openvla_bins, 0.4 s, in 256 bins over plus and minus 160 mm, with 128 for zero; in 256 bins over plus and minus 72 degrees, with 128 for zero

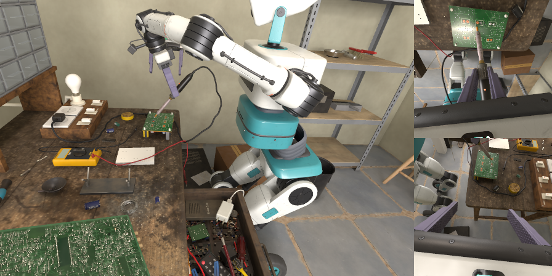R -200 -321 1124, -4 99 -12, -99 -5 -10, 126. L -126 -179 907, 26 77 58, -30 -51 81, 24. Base. Camera 486, 9 -85 -51

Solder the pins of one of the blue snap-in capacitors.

128 128 128 128 128 128 250 128 129 130 128 128 128 24 128 128 128
